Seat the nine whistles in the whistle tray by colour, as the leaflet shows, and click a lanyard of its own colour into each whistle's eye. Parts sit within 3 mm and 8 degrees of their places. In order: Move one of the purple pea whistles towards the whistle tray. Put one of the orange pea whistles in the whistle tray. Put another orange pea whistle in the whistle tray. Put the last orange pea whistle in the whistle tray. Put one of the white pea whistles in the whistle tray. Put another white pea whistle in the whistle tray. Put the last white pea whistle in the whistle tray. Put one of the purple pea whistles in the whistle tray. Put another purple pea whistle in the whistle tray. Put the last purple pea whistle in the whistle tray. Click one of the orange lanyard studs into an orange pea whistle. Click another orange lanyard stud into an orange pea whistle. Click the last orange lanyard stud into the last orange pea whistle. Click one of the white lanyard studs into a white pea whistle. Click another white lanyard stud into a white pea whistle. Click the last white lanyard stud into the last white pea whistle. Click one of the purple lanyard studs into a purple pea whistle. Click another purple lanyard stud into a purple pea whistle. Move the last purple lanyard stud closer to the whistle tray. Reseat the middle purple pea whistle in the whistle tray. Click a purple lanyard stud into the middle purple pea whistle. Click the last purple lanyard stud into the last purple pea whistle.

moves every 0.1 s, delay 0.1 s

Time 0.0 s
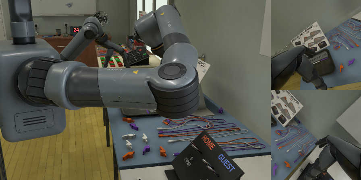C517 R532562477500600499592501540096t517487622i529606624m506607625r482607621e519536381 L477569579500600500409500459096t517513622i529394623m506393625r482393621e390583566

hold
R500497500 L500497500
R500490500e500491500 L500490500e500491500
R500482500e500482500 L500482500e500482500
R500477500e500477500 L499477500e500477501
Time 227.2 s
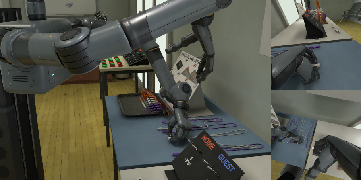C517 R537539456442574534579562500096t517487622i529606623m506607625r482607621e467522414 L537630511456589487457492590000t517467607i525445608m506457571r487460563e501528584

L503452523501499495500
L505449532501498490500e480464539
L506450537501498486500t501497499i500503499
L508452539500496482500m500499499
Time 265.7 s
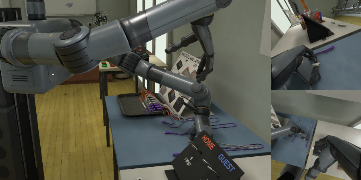C517 R536539456442574534579562500096t517487622i529606623m506607625r482607621e467522414 L557635500470595497476496597003t518468607i525441609m506456575r487460566e494562565

Lt499498501i499505500
Lt500501500i500502499
Lt501497499i500504498m500500498r500500499
L500500500t501496498i500505497m500500497r500500497
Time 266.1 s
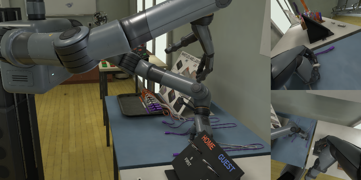C517 R536539456442574534579562500096t517487622i529606623m506607625r482607621e467522414 L557635500470595496476496597001t517468608i525445609m506456575r487460566e494562565

L500494500
L498488501m500500497r500500497
L488483508501499501500m500500497r500500497
L475482515503497503500m500500497
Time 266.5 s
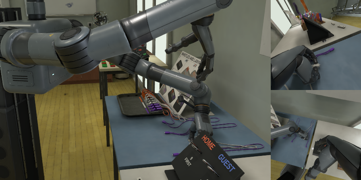C517 R537539456442574534579562500096t517487622i529606623m506607625r482607621e467522414 L556632500470595497476496597000t517468607i525446609m506456571r487460563e494562568

L462489520501494502500m500500497r500500497e484507560
L456499519499492500500
L464510513498494500500m500500497r500499498
L478517507498496501500
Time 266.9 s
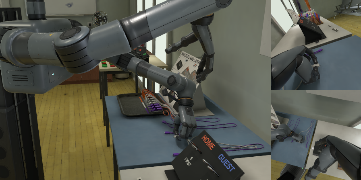C517 R536539456442574534579562500096t517487622i529606623m506607625r482607621e467522414 L541628508470595495467495594000t517467607i525446609m506456568r487460560e487565592

L491516502
L498512500m500500499r500499499
L500506500
hold
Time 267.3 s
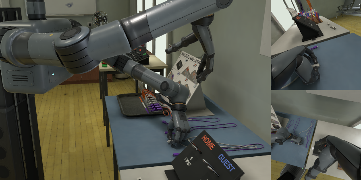C517 R537539456442574534579562500096t517487622i529606623m506607625r482607621e467522414 L537635509469595493465496594000t517467607i525446609m506456566r487458559e483568596

hold
hold
Li500503499
L500500499500500499500t500499500i500501500
Lt500501500i500499500
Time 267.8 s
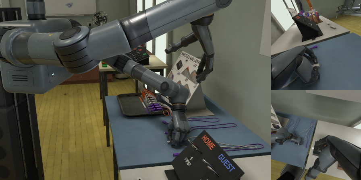C517 R537539456442574534579562500096t517487622i529606623m506607625r482607621e467522414 L537635509469595493465496594000t517467607i525446609m506456566r487458558e483568596

L500500500500500500500
L500500501t500502500i500498500
L500499500t500503500i500497500
L500495500t500505500i500494500m500500501r500500501
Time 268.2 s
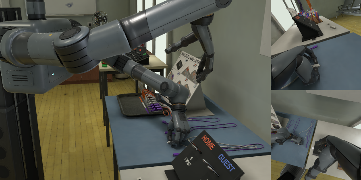C517 R536539456442574534579562500096t517487622i529606623m506607625r482607621e467522414 L537635509470595493465496594002t517469607i525444609m506456566r487458558e483568596

L500490500t500505500i501491500m500500505r500501504
L500482501500501502500t501502500m500500506r500501505
L500476502500502505500m500500506r500501505
L499479509500504509500t500499500m500500505r500501505
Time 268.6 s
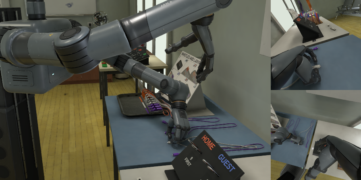C517 R537539456442574534579562500096t517487622i529606623m506607625r482607621e467522414 L537630509469595493466496594011t517473607i525436609m506456569r487459561e483567597

L498487514500505512500
L498497511499504510500
L499504505499502505500m500500501
L499504502500501502500
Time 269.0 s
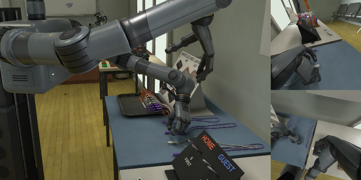C517 R537539456442574534579562500096t517487622i529606623m506607625r482607621e467522414 L536624513455589495472492596011t517472607i526435609m506456574r487460566e486564596

hold
L499500500
hold
hold
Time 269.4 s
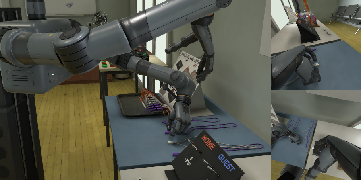C517 R536539456442574534579562500096t517487622i529606623m506607625r482607621e467522414 L536625514454589495473491596011t517472607i526435609m506456575r487460566e486564595

hold
L501503497
L502506494
L502511489500502499500
L503516487
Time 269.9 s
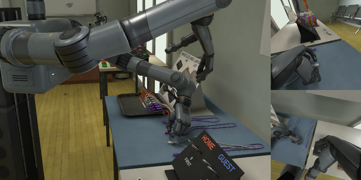C517 R536539456442574534579562500096t517487622i529606623m506607625r482607621e467522414 L536627513454588495473491596011t517472607i526435609m506456575r487460566e486565594

L502517490500502499500
L501515496
L500511499
L500507500
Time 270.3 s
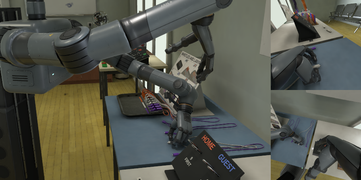C517 R537539456442574534579562500096t517487622i529606623m506607625r482607621e467522414 L537633509454589496476492597011t517472607i526435609m506456575r487460566e487567587

hold
hold
Lr500499501
hold
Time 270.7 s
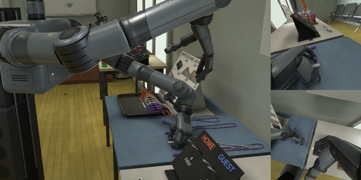C517 R536539456442574534579561500096t517487622i529606623m506607625r482607621e467522414 L537635509455589496476492597011t517472607i526435609m506456575r487460566e487568587

Lt500498500i500503500
Lt500495500i499505500
L500501500
L500500500i499505500
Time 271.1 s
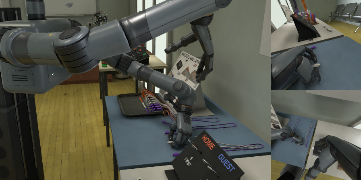C517 R536539456442574534579561500096t517487622i529606623m506607625r482607621e467522414 L537635509455589496476492597008t517471607i525437609m506456575r487460566e487568587

Li499505500
Li499505500
Lt500498500i499505500
Lt500497500i499505499
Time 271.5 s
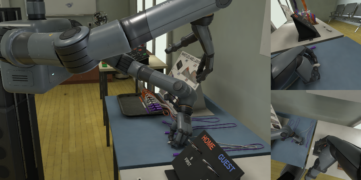C517 R536539456442574534579562500096t517487622i529606623m506607625r482607621e467522414 L537635509455589496476492597002t517467607i525443609m506456575r487460567e487568587

Lt500499500i500502499
Lt501496498i500504497m500500498r500500498
L500497501i500505497m500500497r500500497
L500491501
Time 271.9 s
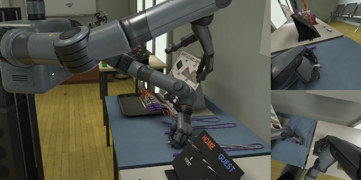C517 R536539456442574534579562500096t517487622i529606623m506607625r482607621e467522414 L537634509455589496476492597000t517467608i525445609m506456574r487459566e487568587

L500481502i500504498m500500497r500500497e503491509
L500470504t501497499m500500497r500500497e503487515
L501459515500499498500m500500497e500484525
L501451526501499495500r500499498e495480535
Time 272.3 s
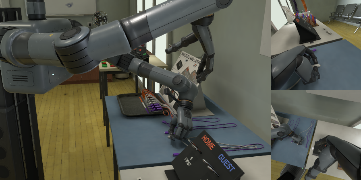C517 R537539456442574534579562500096t517487622i529606623m506607625r482607621e467522414 L537627510455589496476492597000t517467607i525445609m506456571r487459563e488565591

L500450536501499491500e488476543
L498452542501499488500
L496454545503498486500m500500499
L494456545504498486500t501496499m500500498r500500499
